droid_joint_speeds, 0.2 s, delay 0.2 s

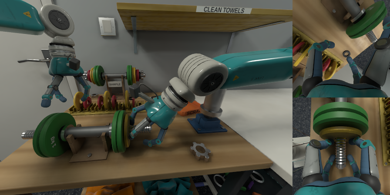R joints 58 50 -74 123 -128 50 -38, 386 -58 46, 24 56 -79, 66 -69 -29, 52, tips 0 -33 123, 33 0 123, 0 33 123, -32 0 123. L joints 82 35 -70 73 -89 95 -135, 517 142 117, -13 2 -99, -98 16 13, 126, tips 0 98 106, 30 0 123, 0 -99 106, -30 0 123. Torso joints 425. Base. Head -14 24. Camera 166 -22 253, 89 -22 -40, -25 -97 0

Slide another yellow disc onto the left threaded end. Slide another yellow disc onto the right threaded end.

[0.00, 0.00, 0.00, 0.00, 0.00, 0.00, 0.00, 0.59, 0.000, 0.000, 0.000, 0.000, 0.000, 0.000, 0.000, 0.000, 0.000, 0.000, 0.000, 0.000, 0.00, -0.01, 0.00, -0.01, 0.00, 0.00, 0.00, 0.00, 0.000, 0.000, 0.000, 0.000, 0.000, 0.000, 0.000, 0.000, 0.000, 0.000, 0.000, 0.000, 0.000, 0.000, 0.000, 0.00, 0.00, 0.00]
